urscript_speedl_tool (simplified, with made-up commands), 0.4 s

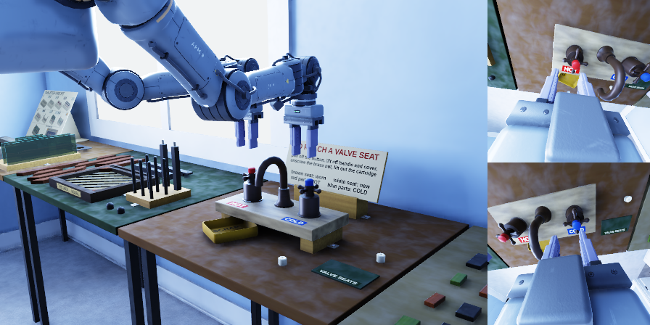R 148 257 1201, 0 100 0, 70 0 -71, 40. L 0 257 1349, 0 100 0, 70 0 -71, 40. Base. Camera 496, -1 23 97, 100 4 0

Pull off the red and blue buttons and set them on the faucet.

right: speedl(in_tool([0.000, 0.000, 0.084, 0.00, 0.00, 0.00]), a=5)
right: rq_move(145)
left: speedl(in_tool([0.000, -0.001, 0.083, 0.00, 0.00, 0.00]), a=5)
left: rq_move(146)
set_base([0.000, 0.000, 0.000])
